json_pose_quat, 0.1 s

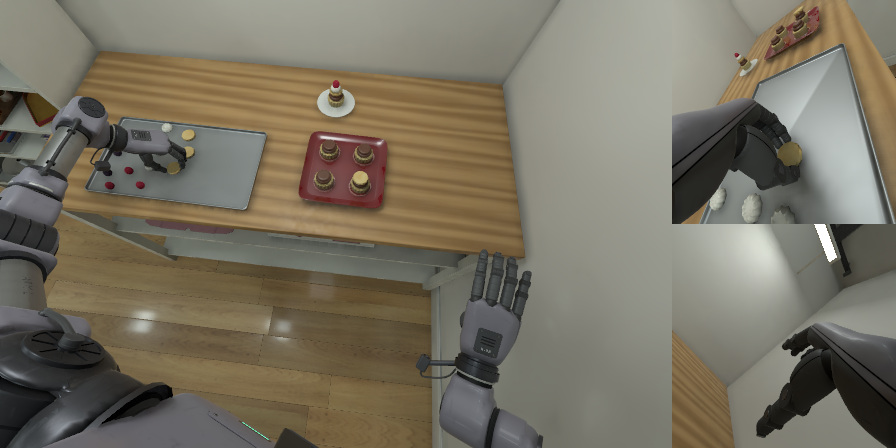R 416 -173 1003, 90 -3 -43, 42 30 86, 96, tips 15 -12 123, 26 105 124, 5 106 125, -16 106 122, -40 102 103. L 390 657 826, -1 0 -100, -77 63 0, 34, tips 15 -21 125, 23 -70 125, 5 -70 126, -12 -41 61, -27 -38 55. Base. Camera 209 26 1524, 32 17 -93, 46 -89 0
{"right": {"position": [0.416, -0.173, 1.003], "rotation": [0.435, 0.507, 0.678, 0.305], "gripper": 0.096, "thumb": [0.015, -0.012, 0.123], "index": [0.026, 0.105, 0.124], "middle": [0.005, 0.106, 0.125], "ring": [-0.016, 0.106, 0.122], "little": [-0.040, 0.102, 0.103]}, "left": {"position": [0.390, 0.657, 0.826], "rotation": [0.002, 0.429, -0.903, -0.001], "gripper": 0.034, "thumb": [0.015, -0.021, 0.125], "index": [0.023, -0.070, 0.125], "middle": [0.005, -0.070, 0.126], "ring": [-0.012, -0.041, 0.061], "little": [-0.027, -0.038, 0.055]}, "base": [0.000, 0.000, 0.000]}

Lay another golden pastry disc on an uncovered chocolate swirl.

{"right": {"rotation": [0.435, 0.508, 0.678, 0.305]}, "left": {"position": [0.397, 0.643, 0.858], "rotation": [0.000, 0.435, -0.901, -0.003], "gripper": 0.018, "thumb": [0.015, -0.027, 0.123], "index": [0.023, -0.068, 0.125], "middle": [0.005, -0.068, 0.125], "ring": [-0.011, -0.041, 0.060]}}
